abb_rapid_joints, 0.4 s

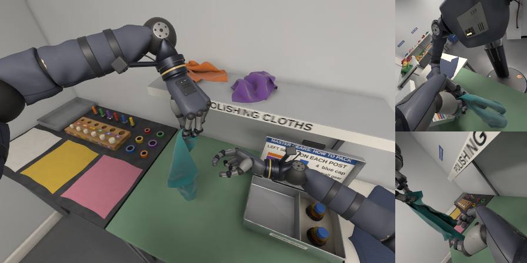R joints 28 53 -49 106 137 -32 -2, 452 -69 269, -35 92 -17, 94 35 0, 31, tips 16 24 124, 23 70 125, 6 71 125, -10 40 66, -22 39 60. L joints 103 24 -89 84 137 -89 -76, 448 25 422, 0 0 -100, 76 65 0, 0, tips 14 -44 124, 25 -47 125, 5 -49 126, -10 -43 56, -22 -42 51. Torso joints 804. Head 0 43. Camera 133 0 721, 73 0 -68, 0 -100 0
T_ROB_R: MoveAbsJ [27.7,52.9,-49.4,105.8,137.0,-31.8,-1.8], vmax, fine, tool0;
T_ROB_R: g_MoveTo 31.1;
T_ROB_R: Set_thumb [15.6,24.4,123.6];
T_ROB_R: Set_index [23.2,70.2,124.8];
T_ROB_R: Set_middle [6.4,70.8,125.2];
T_ROB_R: Set_ring [-10.0,39.9,65.7];
T_ROB_R: Set_little [-21.6,38.9,59.5];
T_ROB_L: MoveAbsJ [103.0,24.0,-89.1,84.4,137.1,-88.9,-76.0], vmax, fine, tool0;
T_ROB_L: g_MoveTo 0.0;
T_ROB_L: Set_thumb [13.9,-43.7,123.8];
T_ROB_L: Set_index [24.5,-47.2,124.6];
T_ROB_L: Set_middle [5.4,-49.3,125.7];
T_ROB_L: Set_ring [-10.3,-42.7,55.9];
T_ROB_L: Set_little [-21.9,-42.2,51.1];
Set_torso [804.2];
Set_head [0.0,43.0];

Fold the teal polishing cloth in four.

T_ROB_R: MoveAbsJ [31.0,49.7,-53.4,106.9,133.0,-31.2,1.6], vmax, fine, tool0;
T_ROB_R: g_MoveTo 34.7;
T_ROB_R: Set_thumb [15.2,22.0,123.9];
T_ROB_R: Set_index [23.4,71.2,125.0];
T_ROB_R: Set_middle [6.4,72.2,125.8];
T_ROB_R: Set_ring [-10.0,39.9,66.4];
T_ROB_R: Set_little [-21.0,39.5,59.4];
T_ROB_L: Set_thumb [18.7,-69.8,110.8];
T_ROB_L: Set_index [18.9,-34.3,118.4];
T_ROB_L: Set_middle [4.7,-35.3,117.1];
T_ROB_L: Set_ring [-10.4,-42.3,56.0];
T_ROB_L: Set_little [-21.4,-41.9,51.2];
